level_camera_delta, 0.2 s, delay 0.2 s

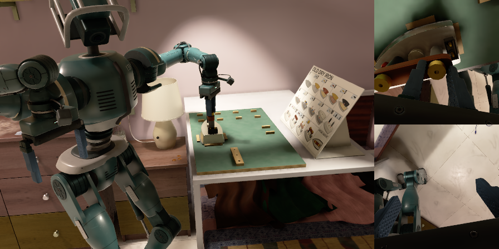R -302 328 616, 0 100 0, -56 0 -83, 110. L 72 455 1248, 0 100 0, -45 0 -89, 31. Base. Camera 603, -2 38 93, 100 6 0

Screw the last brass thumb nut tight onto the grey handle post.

R500500500 L500500500500402500500 B500500500
